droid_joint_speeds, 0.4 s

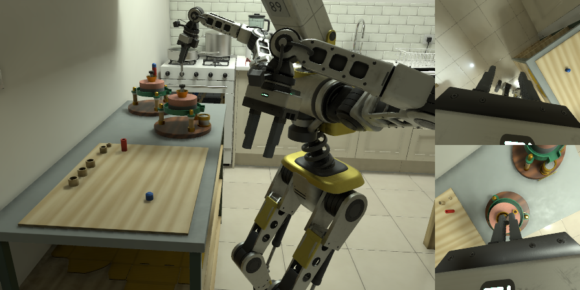R joints 59 127 -48 82 -78 88 11, 168 -697 319, 23 -26 -94, -74 -67 1, 9. L joints 132 65 -103 118 102 -96 -116, 397 281 294, 30 6 -95, 21 -98 0, 50. Torso joints 386. Base. Camera 797 861 575, -43 -82 -37, -89 46 2

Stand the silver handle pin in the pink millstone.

[0.37, 0.15, -0.52, 0.27, -0.08, -0.24, -0.03, 1.00, 0.00, 0.00, 0.00, 0.00, 0.00, 0.00, 0.00, 0.54, 0.000, 0.000, 0.000, 0.000]
